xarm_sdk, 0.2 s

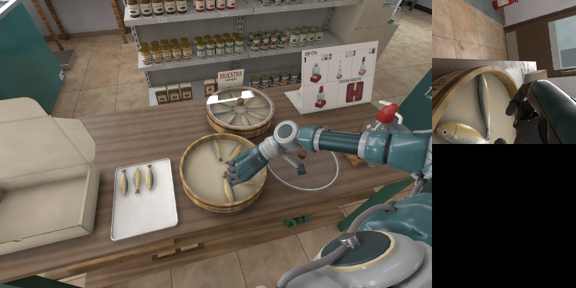R 427 -277 897, 51 20 -84, -34 94 1, 20, tips 17 22 106, 17 71 108, 6 44 74, -10 41 64, -21 39 58. Base. Camera 121 -42 1497, 58 -30 -76, -47 -88 0
arm.set_servo_cartesian([427.1, -276.8, 897.4, 179.0, 33.3, -160.5])
arm.set_gripper_position(181)
arm.move_thumb(16.5, 22.0, 106.4)
arm.move_index(16.7, 71.1, 107.5)
arm.move_middle(6.4, 43.6, 73.9)
arm.move_ring(-9.9, 40.9, 63.5)
arm.move_little(-21.2, 39.1, 57.8)
base.move(0.0, 0.0, 0.0)

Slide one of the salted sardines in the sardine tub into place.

arm.set_servo_cartesian([429.5, -294.7, 894.8, 179.0, 34.0, -153.0])
arm.set_gripper_position(182)
arm.move_thumb(16.1, 22.1, 106.1)
arm.move_index(16.6, 71.2, 107.5)
arm.move_middle(6.4, 43.3, 73.7)
arm.move_ring(-9.9, 40.9, 65.5)
arm.move_little(-21.6, 39.1, 59.3)
base.move(-0.2, 0.0, 0.0)
